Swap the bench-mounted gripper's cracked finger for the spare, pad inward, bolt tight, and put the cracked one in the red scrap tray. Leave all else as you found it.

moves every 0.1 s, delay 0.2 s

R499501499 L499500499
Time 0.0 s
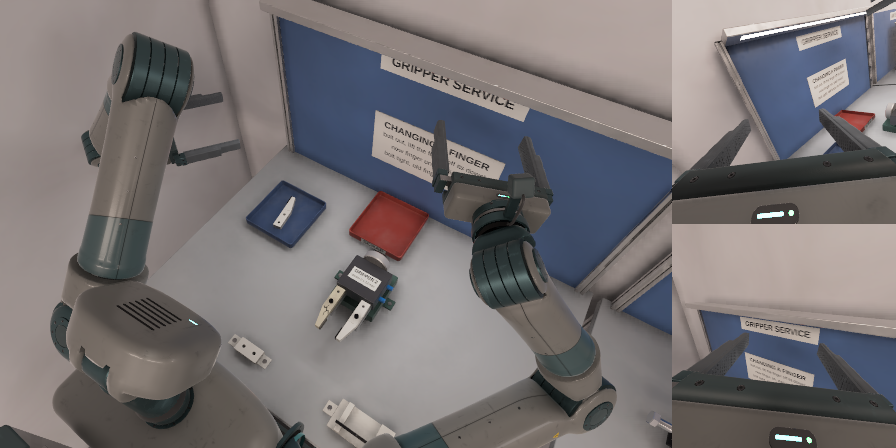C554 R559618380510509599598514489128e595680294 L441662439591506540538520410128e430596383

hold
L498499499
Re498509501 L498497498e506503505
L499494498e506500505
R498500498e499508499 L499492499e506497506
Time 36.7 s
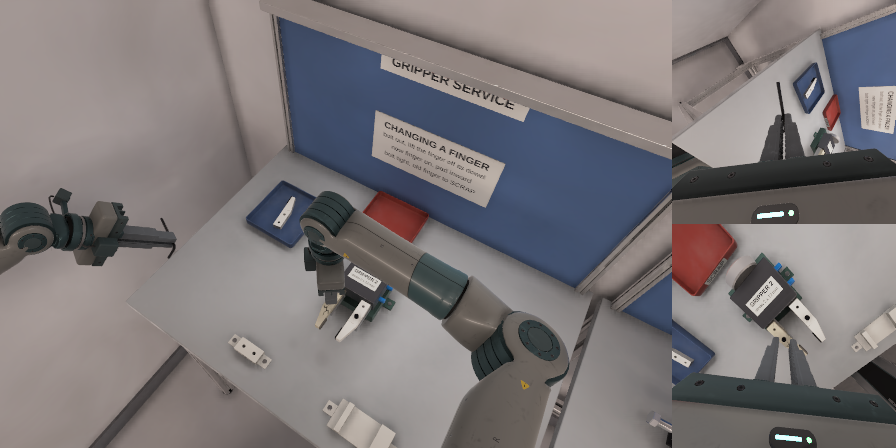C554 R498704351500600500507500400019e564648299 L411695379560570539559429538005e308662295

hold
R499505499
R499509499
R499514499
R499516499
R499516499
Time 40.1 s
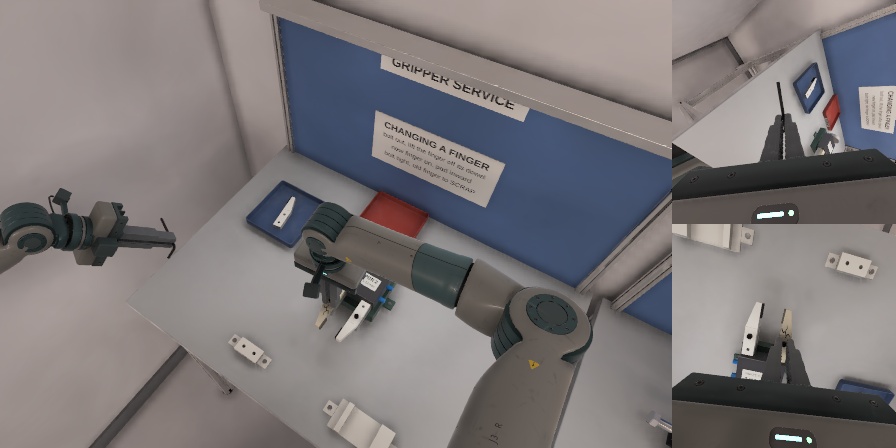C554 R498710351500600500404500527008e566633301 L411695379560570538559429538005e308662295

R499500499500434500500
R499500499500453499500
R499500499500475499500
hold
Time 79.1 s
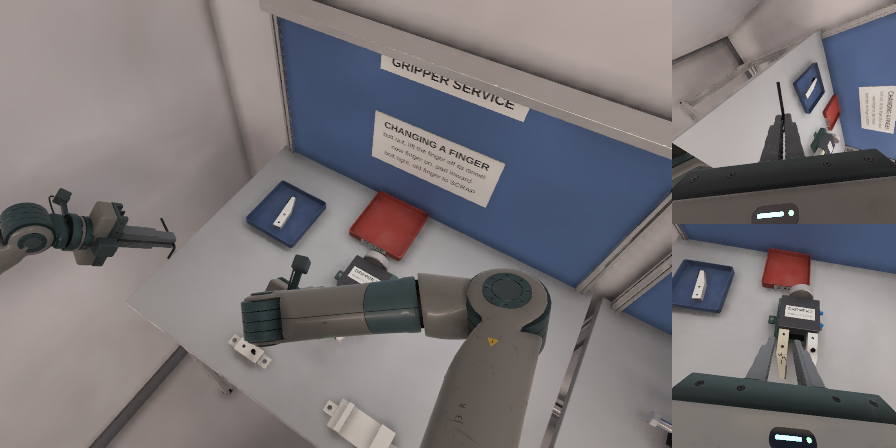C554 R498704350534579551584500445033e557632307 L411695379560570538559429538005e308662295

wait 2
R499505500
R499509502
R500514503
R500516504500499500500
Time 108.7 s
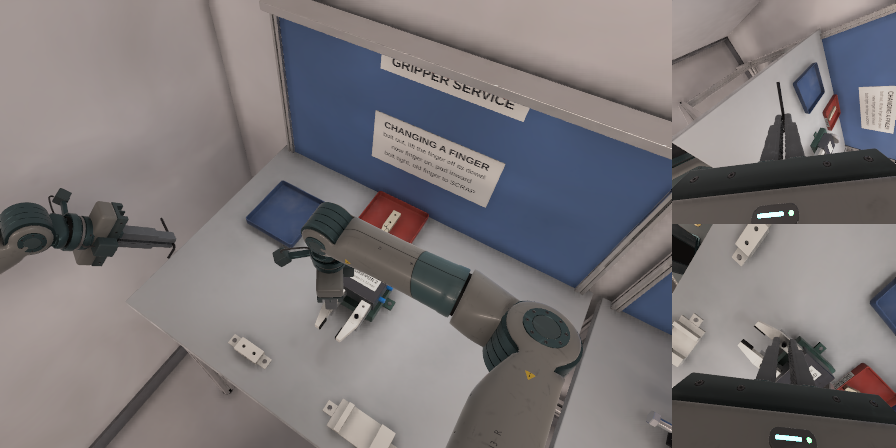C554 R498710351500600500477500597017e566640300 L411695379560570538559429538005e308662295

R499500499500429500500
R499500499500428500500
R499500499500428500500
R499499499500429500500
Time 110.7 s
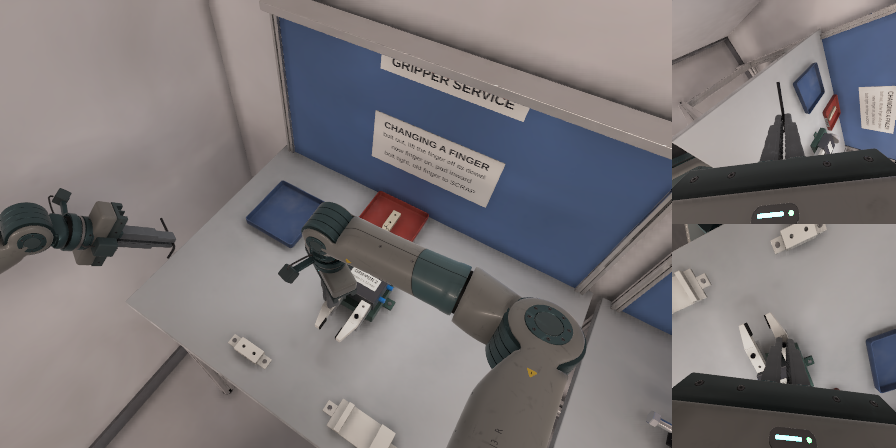C554 R498710351499600500474500597008e566640300 L410695379560570538559429538005e308662295

R500501499499572500500
R500501498499571500500
R500501498499571500500
R500501498500571499500
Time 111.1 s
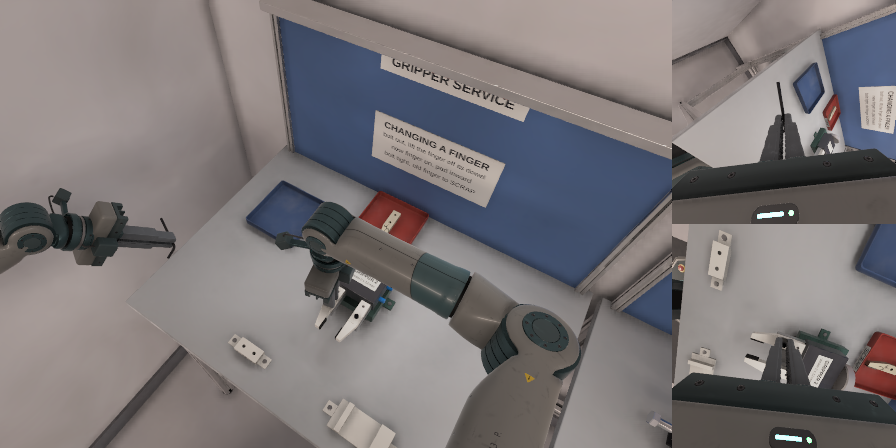C554 R498710351499600500555500584008e566643299 L411695379560570538559429538005e308662295

R500501498500571499500
R500501498499571500500
R500501498499571500500
R500501498499572500500
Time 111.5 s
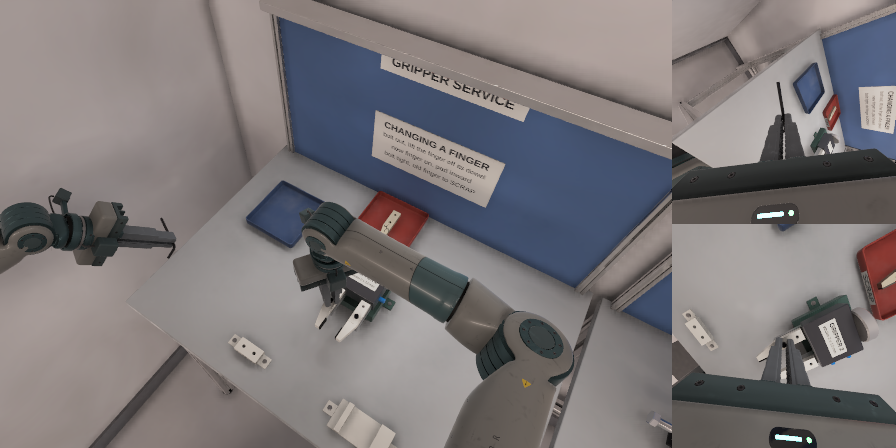C554 R498710351499600501599500516008e565648298 L411695379560570538559429538005e308662295

R500501498499572500500
R499501498500571500500
R499501498499571500500
R499501498499571500500
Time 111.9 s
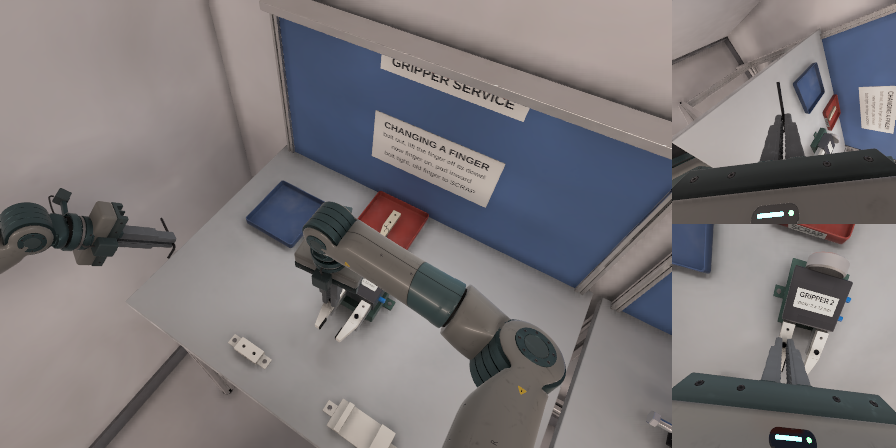C554 R498710351499600500578501438008e564653297 L411695379560570538559429538005e308662295

R499501498499571500500
R499501498499567499500
R499501498499548499500
R499501499500526500500
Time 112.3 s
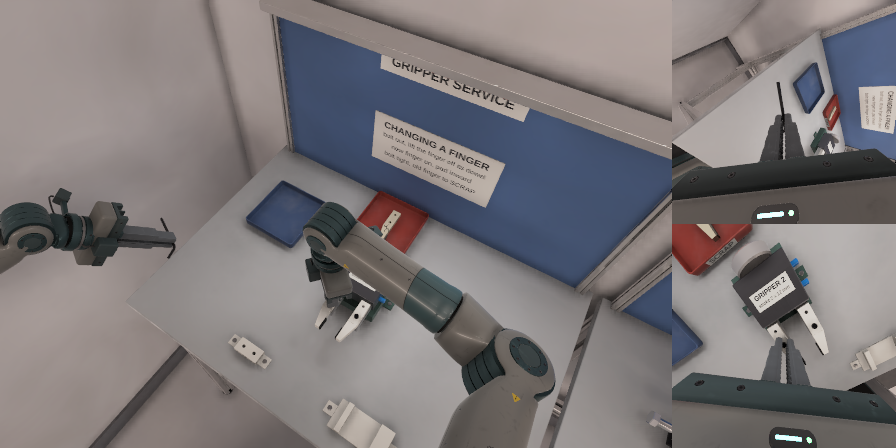C554 R498710351499600500508501400008e562658296 L411695379560570538559429538005e308662295

R499501499500510500500
hold
hold
hold
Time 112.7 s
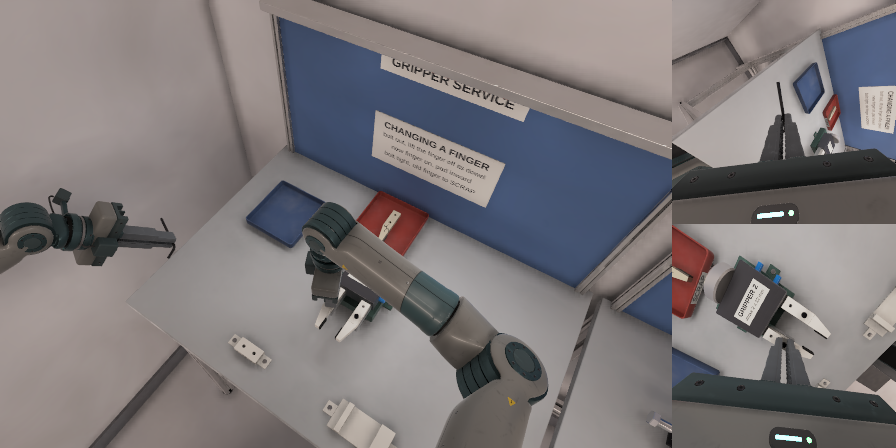C554 R498710351500600500485500401008e561660295 L411695379560570539559429538005e308662295

R499501499500477500514
R499501499500453500509
R499501499500436500500
R499499499500431500500
R498500499500429500500
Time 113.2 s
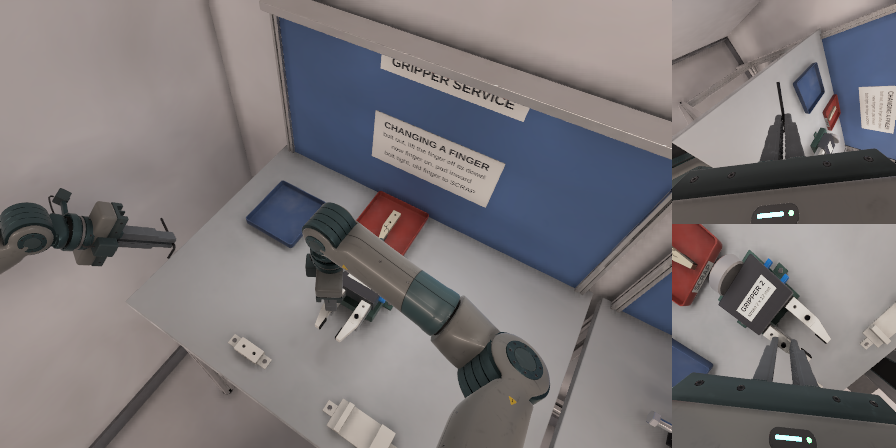C554 R498710351499600500516500401017e562657296 L411695379560570538559429538005e308662295

R499500499501429500500
R499500499501429500500
R499500499501429500500
R499500499500429500500
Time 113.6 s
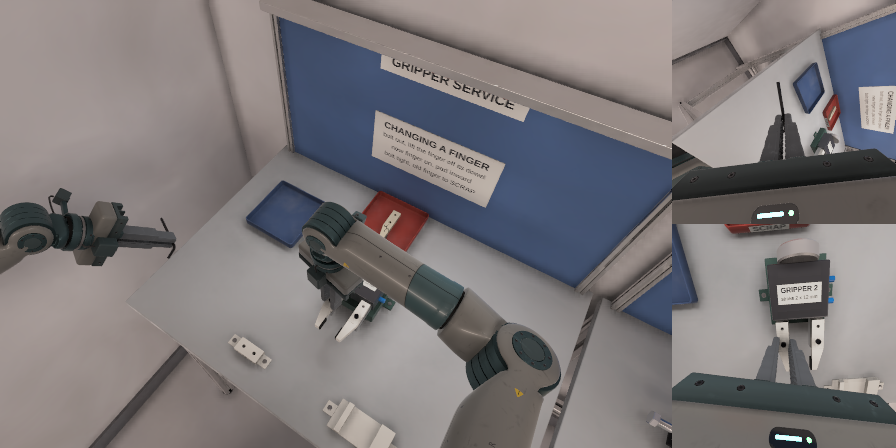C554 R498710351500600500583500444017e564652297 L411695379560570538559429538005e308662295

R499500499500428500500
R499500499500429500500
R499500499500429500500
R499500499500429500500
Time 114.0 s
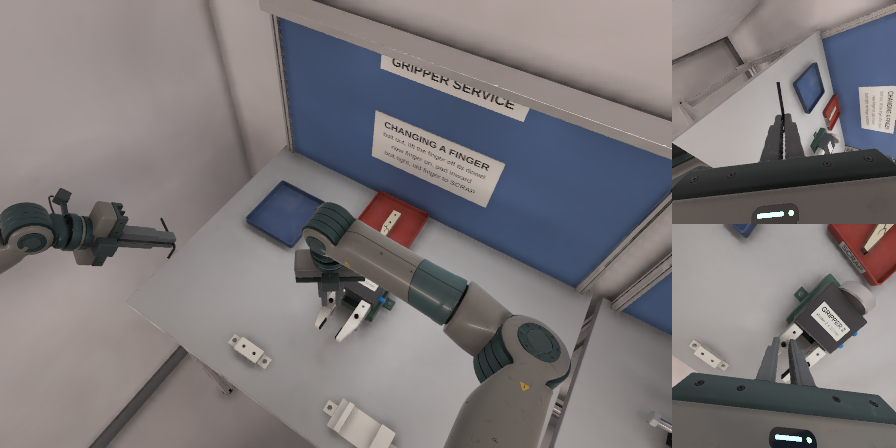C554 R498710351500600500597500524017e565647298 L411695379560570538559429538005e308662295

R499500499500429500500
R499500499500429500500
R498500499500429500500
R499500499500428500500
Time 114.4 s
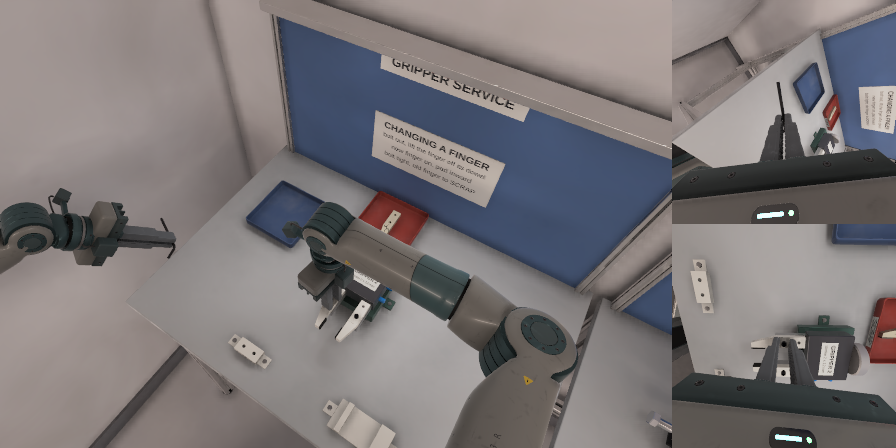C554 R498710351500600500548500588017e566643299 L411695379560570538559429538005e308662295

R499500500501428500500
R499501499500429500500
R499500499500429500500
R498500499500429500500
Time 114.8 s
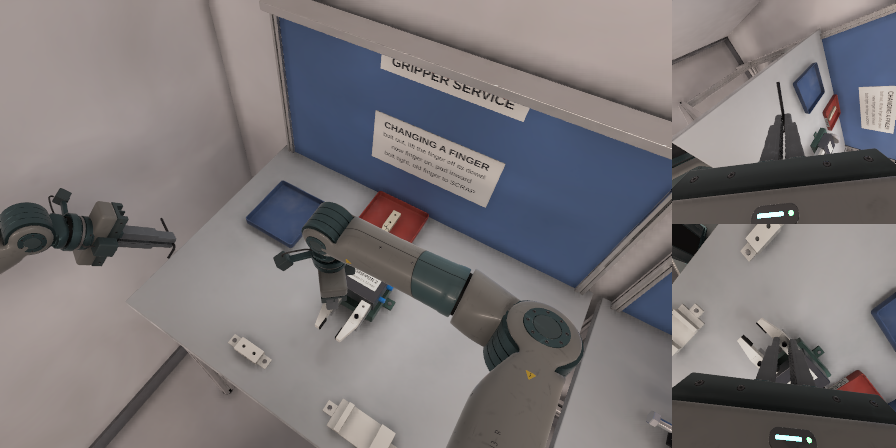C554 R498710351500600500467500594017e566639300 L411695379560570538559429538005e308662295

R498500499500429500500
R499501499500429500500
R499500499500429500500
R499500499500428500500
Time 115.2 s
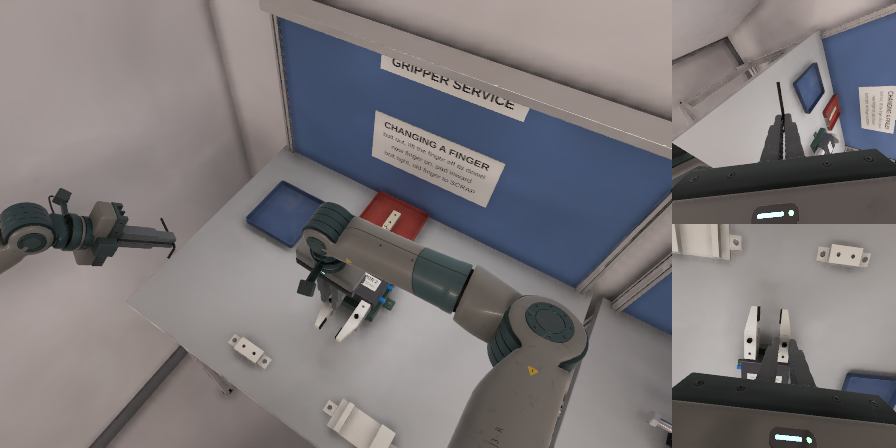C554 R498710351500600500408500539017e566636300 L411695379560570538559429538005e308662295

R499500499500432500500
R499500499501452500500
R499500499501478500483
R499501499500514499500e498498502
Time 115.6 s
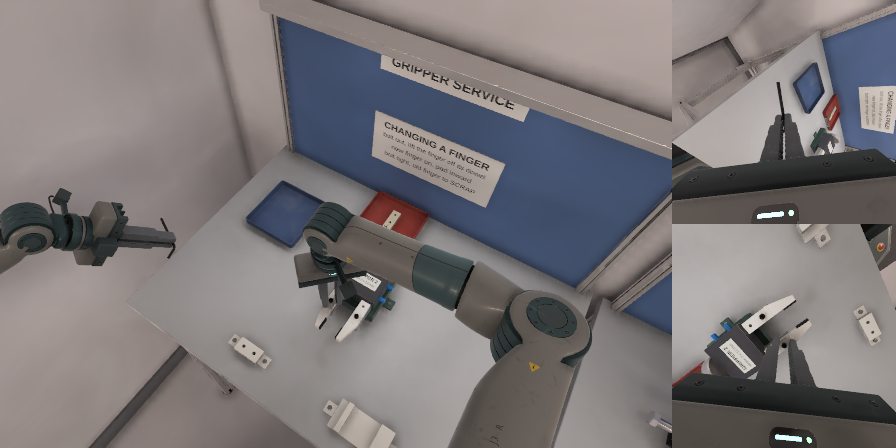C554 R498710351499600500408499460017e566634301 L411695379560570538559429538005e308662295

R499501499500543499500
R499501499500562500500
R499501499500569500500
R499501499500570500500
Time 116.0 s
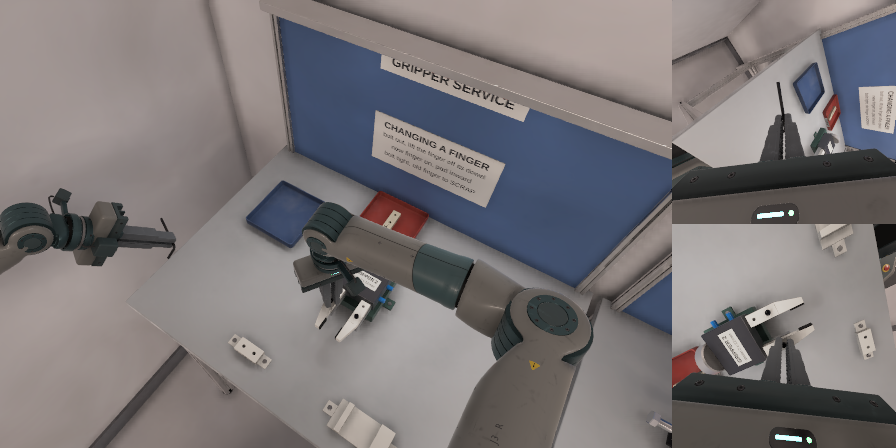C554 R498710351500600500403500477008e566634301 L411695379560570539559429538005e308662295

R500501499500571500500
R500501499500571500500
R500501499500571500500
R500501499500571500500
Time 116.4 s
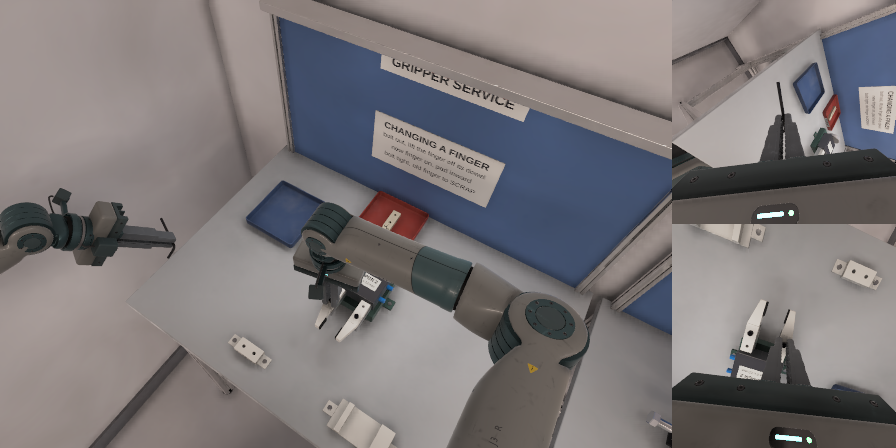C554 R498710351500600500417500555008e566637300 L411695379560570539559429538005e308662295

R500501499500571500500
R500501499500572500500
R500501499500572500500
R500501499500572500500
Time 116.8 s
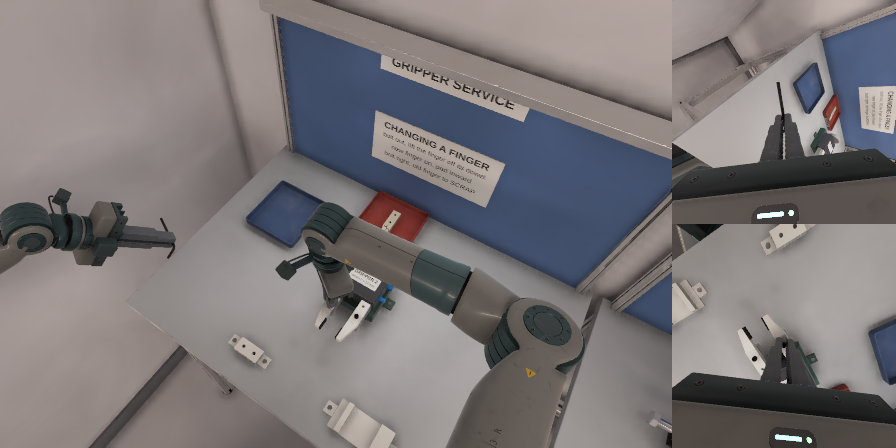C554 R498710351500600500485500599008e566641300 L410695379560570538559429538005e308662295

R500501498500571500500
R500501498500571500500
R500501498500571500500
R500501498499571500500
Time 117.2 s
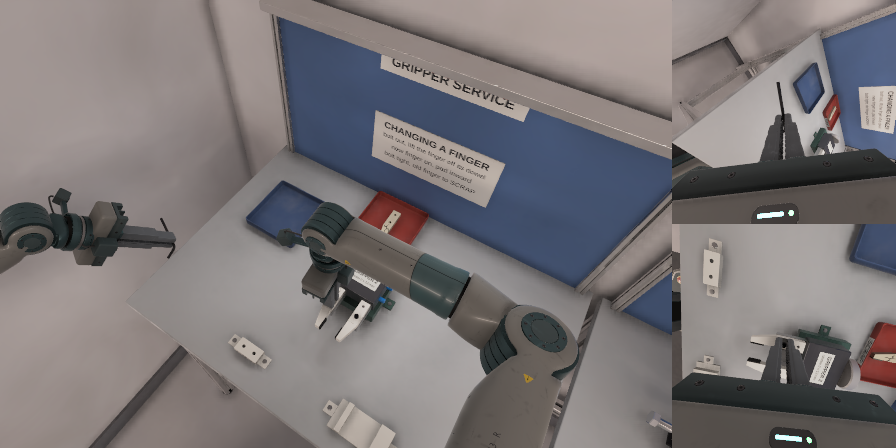C554 R498710351500600500563500578008e565645299 L411695379560570538559429538005e308662295

R500501498499571500500
R500501498499571500500
R500501498500571500500e495509500
R500501498500571500500
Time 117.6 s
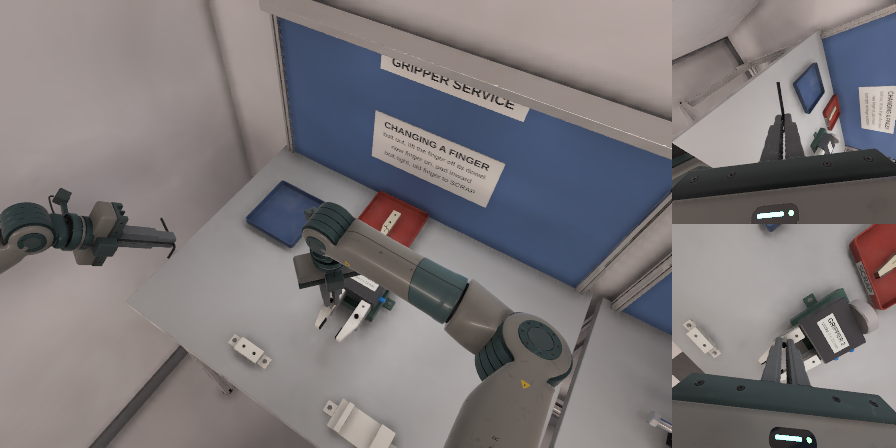C554 R498710351499600500600501506008e565649298 L411695379560570538559429538005e308662295

R499501498500572500500
R499501498499572500500
R499501498499571500500
R499501498499571500500
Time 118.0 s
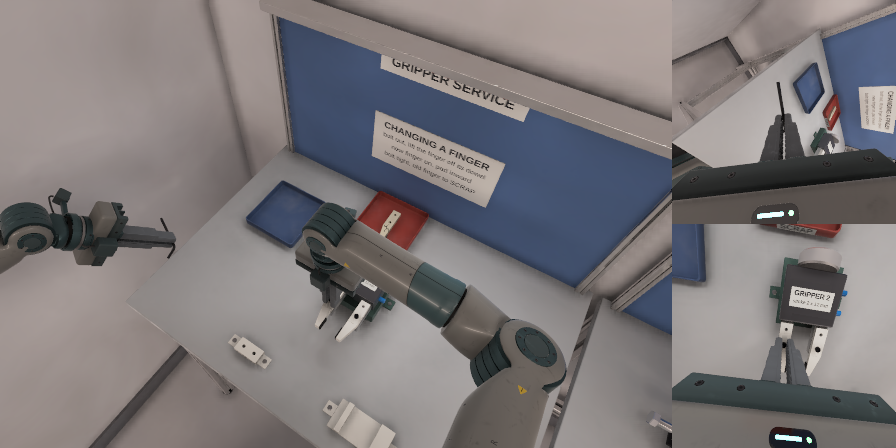C554 R498710351500600501571501430008e564653297 L411695379560570538559429538005e308662295

R499501498499567500500
R499501498500548500500
R499501499500526500500
hold
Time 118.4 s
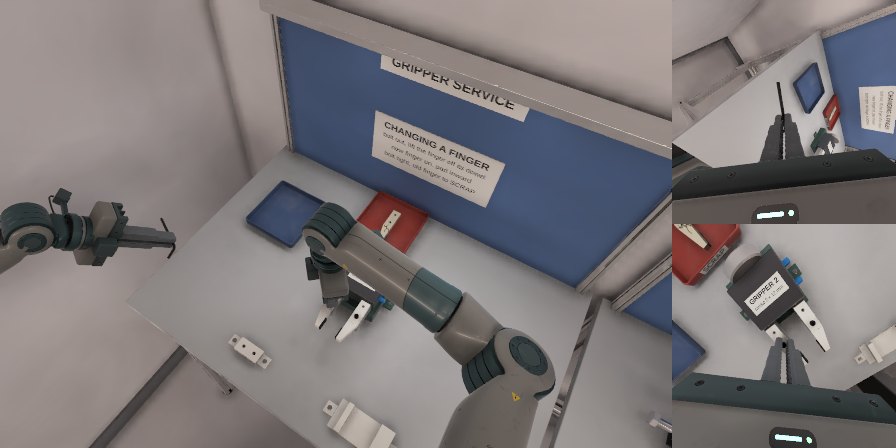C554 R498710351500600500499500400008e562658296 L411695379560570538559429538005e308662295

hold
hold
hold
R499501499500477500514
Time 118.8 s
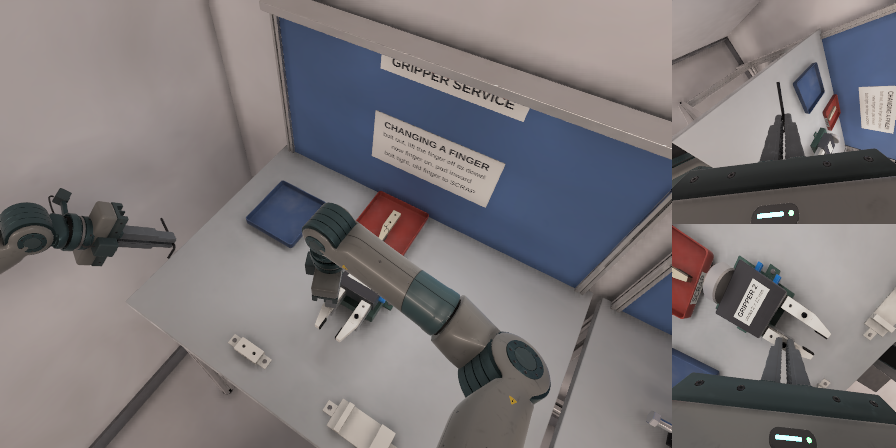C554 R498710351500600500485500401008e561659296 L411695379560570539559429538005e308662295

R499501499500454500509
R499500499500436500500
R498500499500431500500
R499500499500429500500
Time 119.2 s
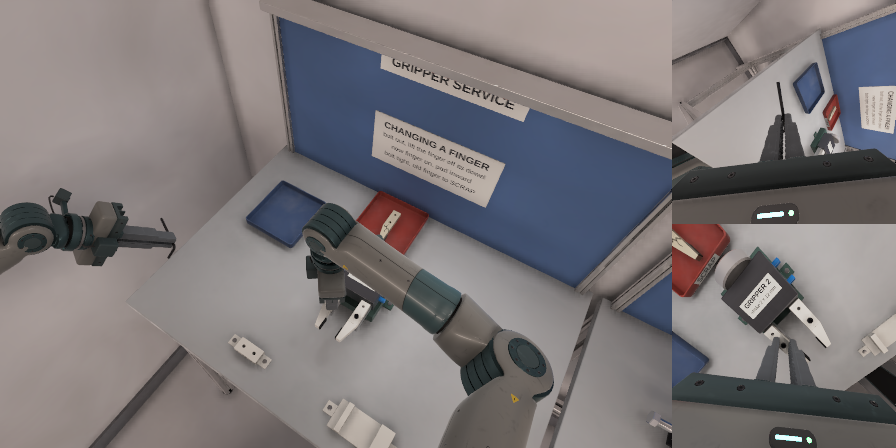C554 R498711351500600500525500403017e562656296 L411695379560570538559429538005e308662295

R499500499500429500500
R499499499500429500500
R499500499501429500500
R499500499501429500500
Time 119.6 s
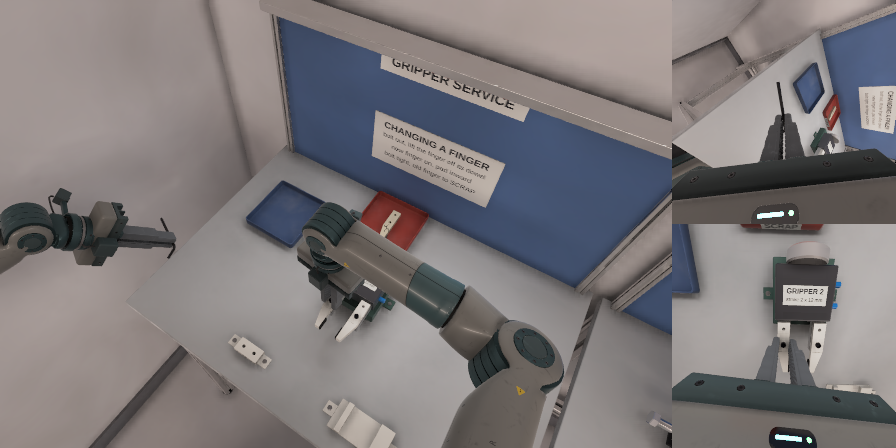C554 R498711351500600500588500453017e564651298 L411695379560570538559429538005e308662295

R499500499501429500500
R499500499500429500500
R499500499500429500500
R499500499500429500500
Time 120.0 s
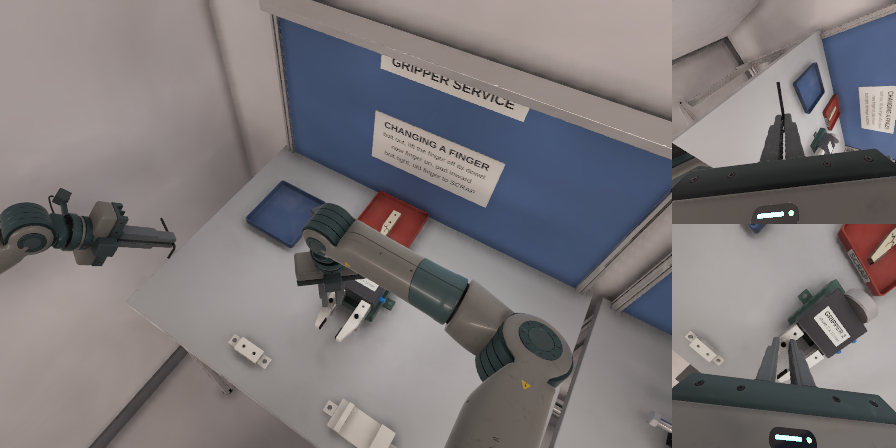C554 R498711351500600500594500534017e565646298 L411695379560570538559429538005e308662295

R499500499500428500500
R498500499500428500500
R498500499500429500500
R499499500500429500500
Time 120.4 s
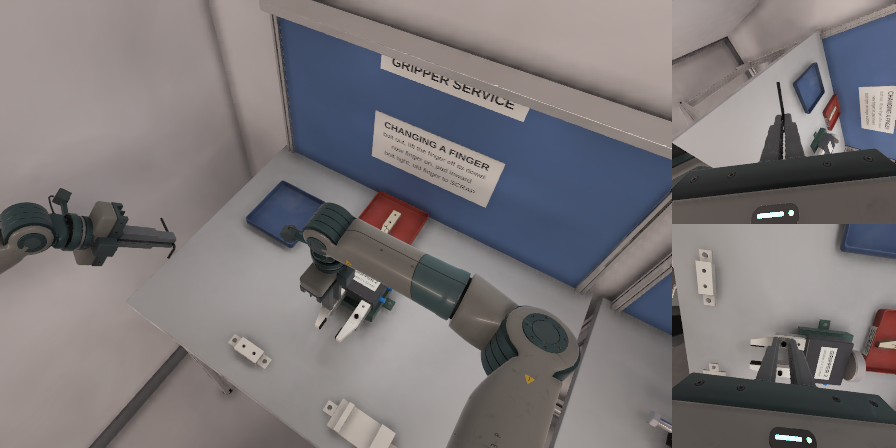C554 R498711351500600500538500593017e566642299 L411695379560570538559429538005e308662295

R499500499500429500500
R499500499500429500500
R499500499500429500500
R499500499501429500500
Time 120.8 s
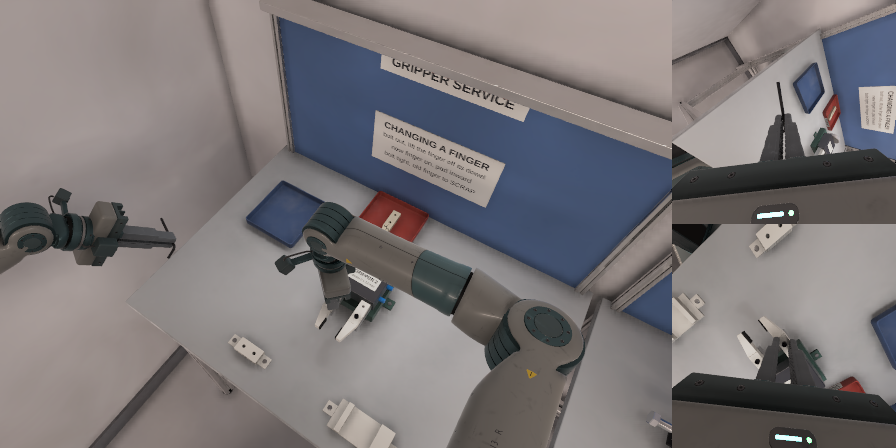C554 R498710351500600500457500590017e566639300 L411695379560570538559429538005e308662295

R499500499500428500500
R499500499500428500500
R498500499500429500500
R499501499501429499500
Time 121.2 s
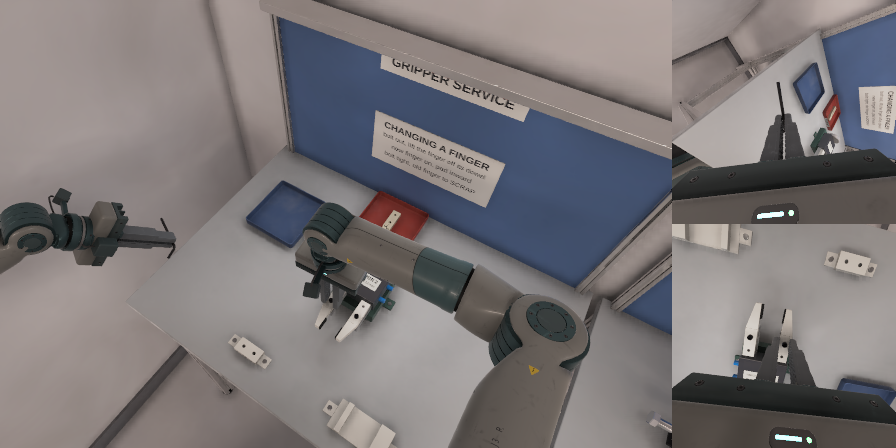C554 R498710351499600500404499529017e566636300 L411695379560570538559429538005e308662295

R499500499501433500500
R499500499501452500500
R499500499500478500483
R499501499500514499500
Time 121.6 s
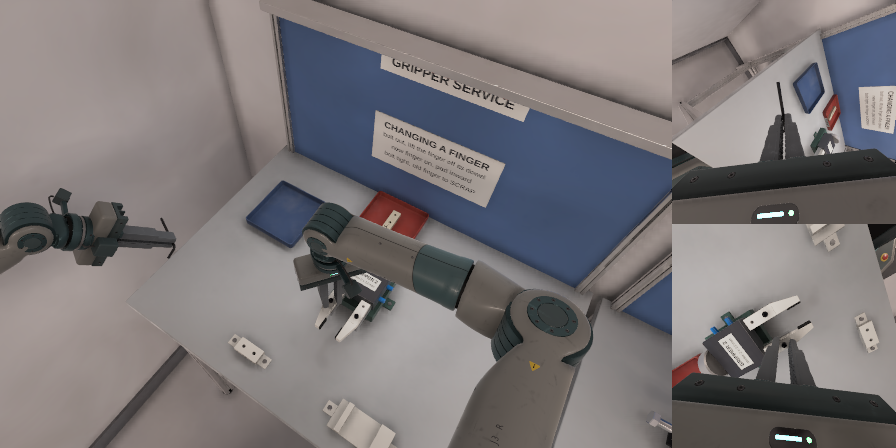C554 R498710351499600500411499455017e567634301 L411695379560570538559429538005e308662295

R499500499500543499500
R499500499500561500500e498503501
R499500499500568500500
R499500499500571500500
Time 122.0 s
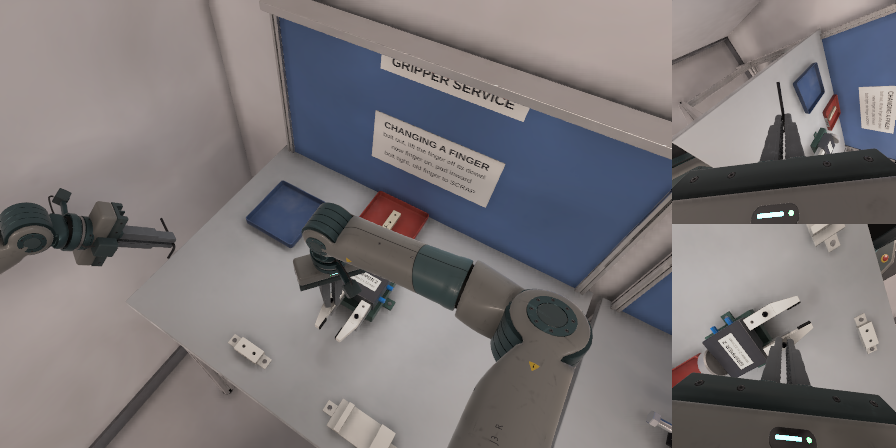C554 R498710351500600500401500486008e566635301 L411695379560570538559429538005e308662295

R500500500500571500500
R500500500500571500500
R500500499500571500500
R500501499500572500500
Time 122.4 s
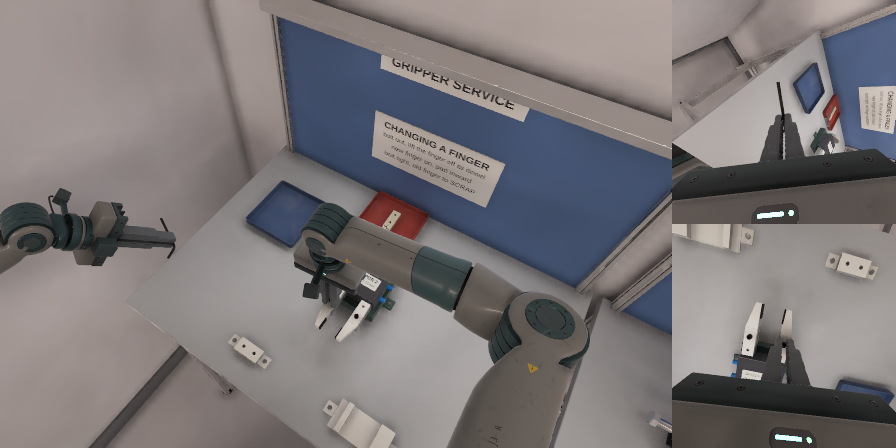C554 R498710351500600500423500563008e566637300 L411695379560570539559429538005e308662295

R500501499500572500500
R500501499500571500500
R500501499500571500500
R500501499500571500500
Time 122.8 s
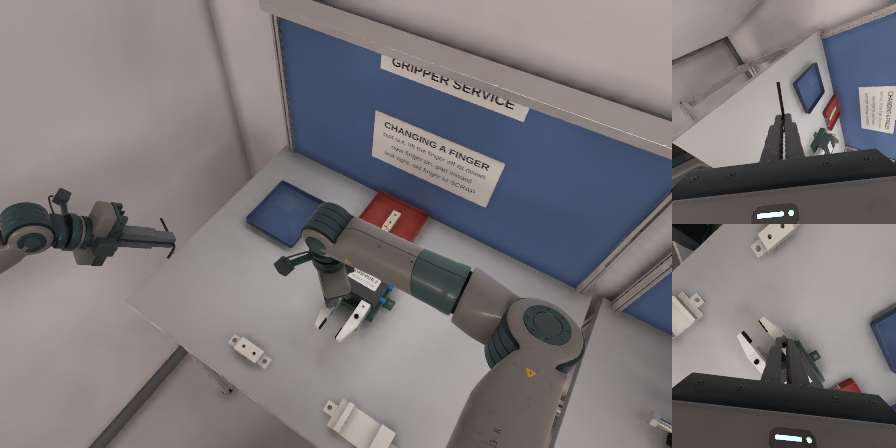C554 R498710351500600500495500600008e566640300 L411695379560570538559429538005e308662295

R500501498500572500500
R500501498500572500500
R500501498499571500500
R500501498499571500500
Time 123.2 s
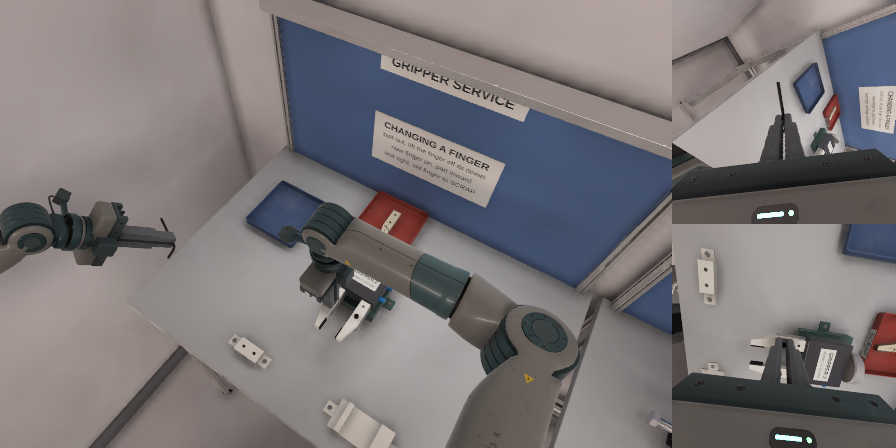C554 R498710351499600501571500571008e566644299 L411695379560570538559429538005e308662295

R500501498499571500500
R500501498499571500500
R500501498499571500500
R500501498499571500500
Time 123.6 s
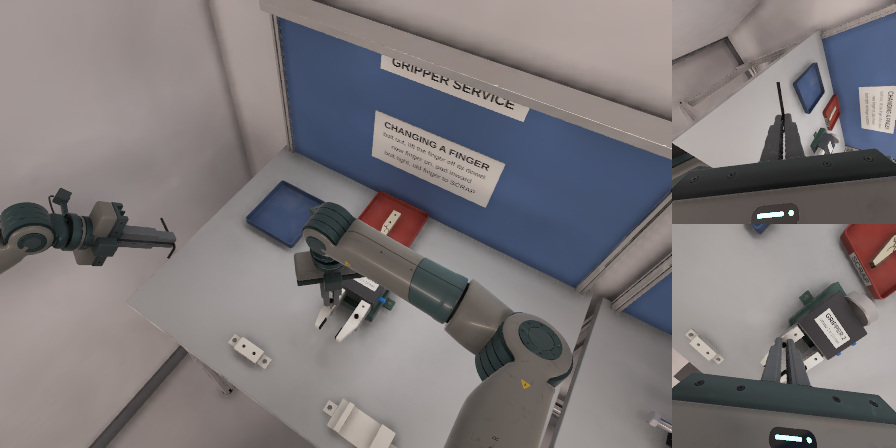C554 R498710351499600500600501495008e565649298 L411695379560570538559429538005e308662295

R499501498500572500500
R499501498500572499500
R499501498499571500500
R499501498499571500500
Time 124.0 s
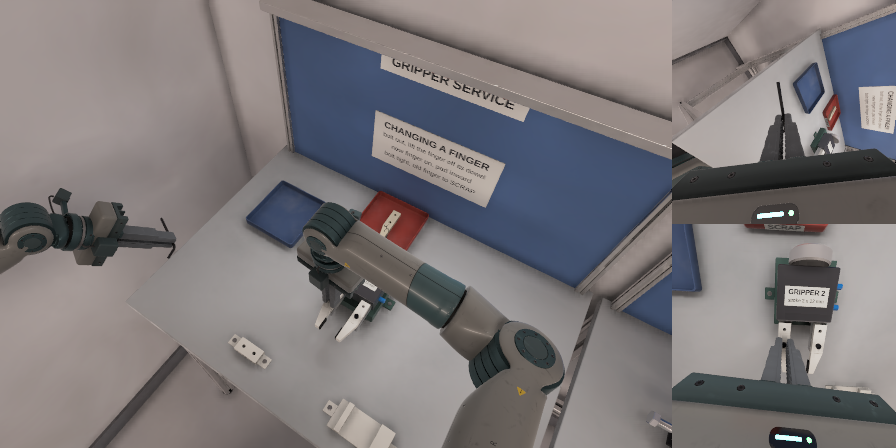C554 R498710351499600501564501423008e563654297 L411695379560570538559429538005e308662295

R499501498499567500500e493512499
R499501498500548500500
R499501499500526500500
hold
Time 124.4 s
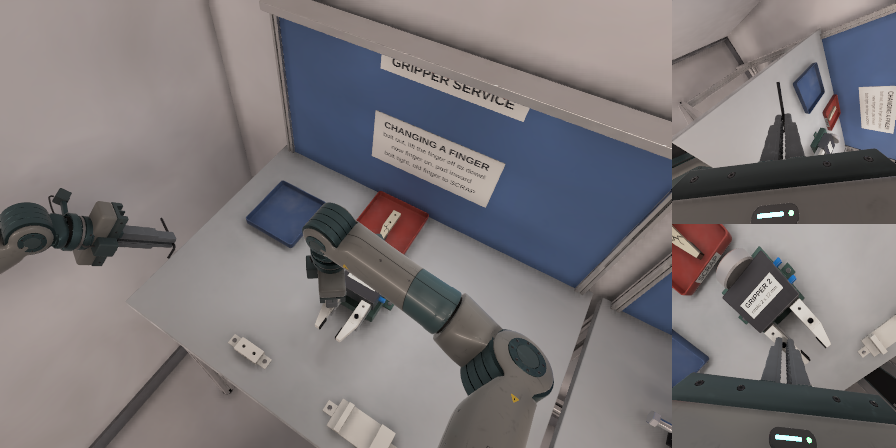C554 R498711351499600500493500400008e562658296 L411695379560570538559429538005e308662295

hold
hold
hold
R499501499500478500514
R499501499500456499508
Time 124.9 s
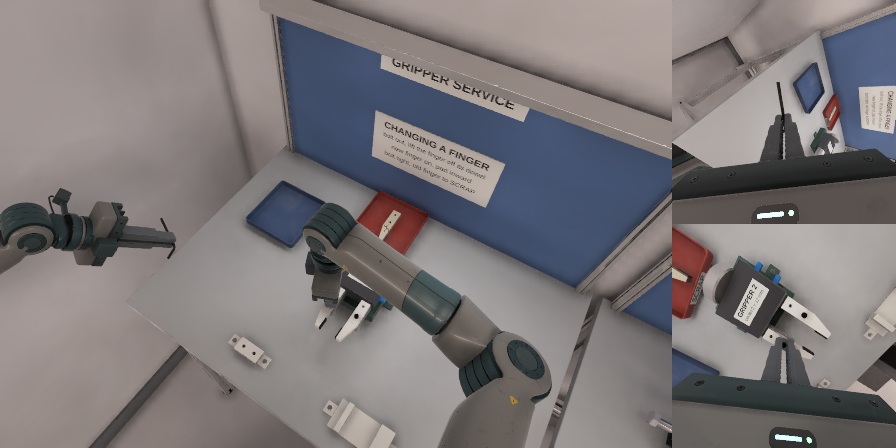C554 R498711351499600500485500401008e562658296 L411695379560570538559429538005e308662295

R499500499500440499500
R498499499500435500500
R499499499500433500500
R499500499500432500500
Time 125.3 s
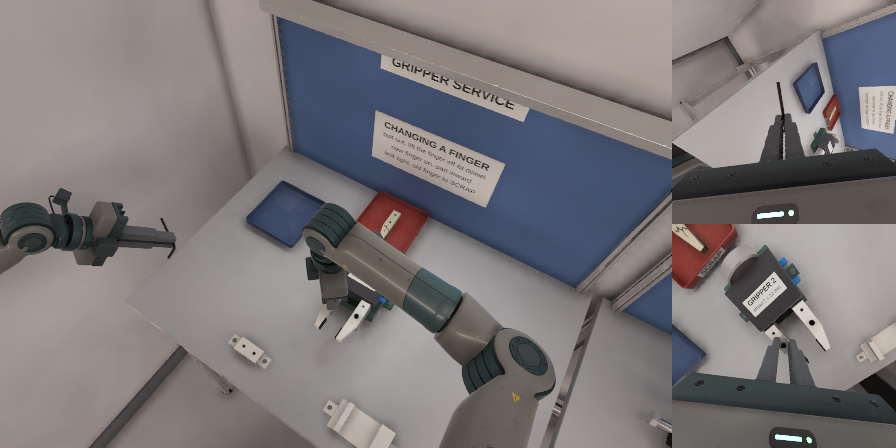C554 R498711351500600500533500405016e563654297 L411695379560570538559429538005e308662295

R499500499500432500500
R499500499500433500500
R499500499500433500500
R499500499500433500500
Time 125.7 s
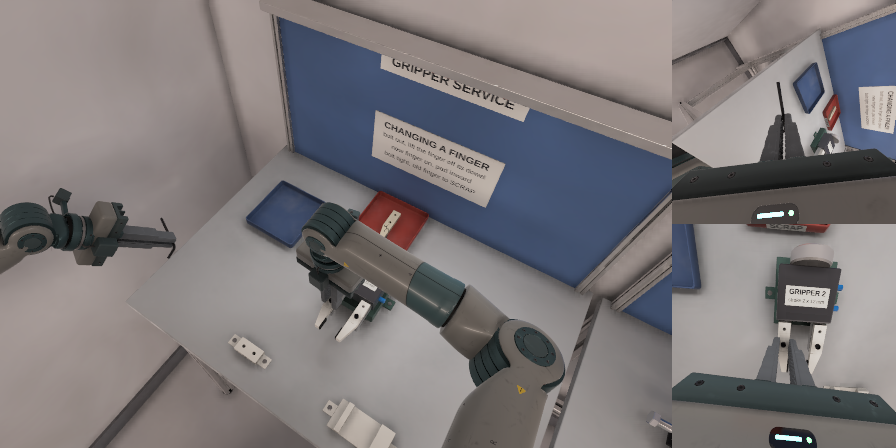C554 R498711351500600500590500457016e564650298 L411695379560570538559429538005e308662295

R499500499500433500500
R499500499500433500500
R498500499500432501500
R499500499500432500500
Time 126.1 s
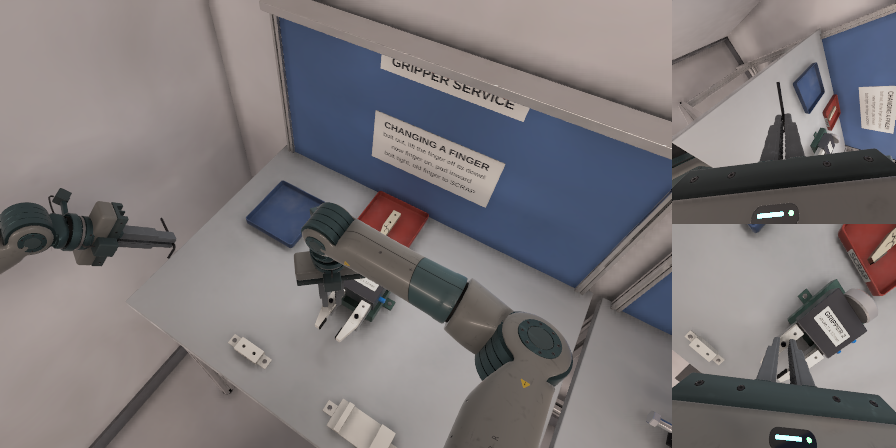C554 R498711351500600500594500533016e565645299 L411695379560570538559429538005e308662295

R499500499500432500500
R499500499500433500500
R499500499500433500500
R498500500500433500500
